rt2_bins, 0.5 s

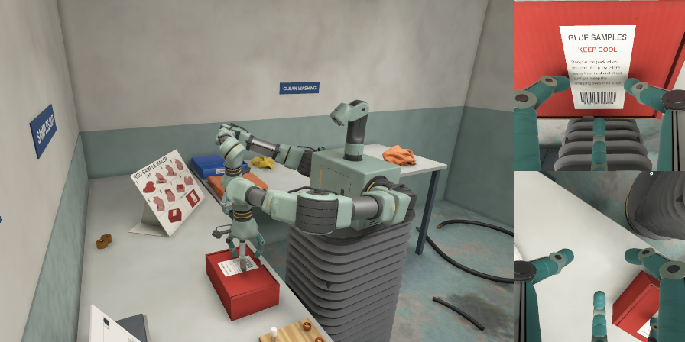R 395 -220 181, -11 -21 -97, 1 98 -21, 72, tips 0 -44 147, 38 22 147, -38 22 146. L 454 1 97, -5 0 -100, 47 -88 -3, 72, tips 0 43 147, 42 -25 147, -34 -20 147. Base. Camera 831 783 701, -44 -83 -33, -89 46 2

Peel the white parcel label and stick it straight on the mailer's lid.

0 128 128 128 128 128 128 125 128 128 128 128 128 128 128 128 128 152 127 138 128 113 128 138 128 128 128 123 132 127 128 128 128 128 128 128
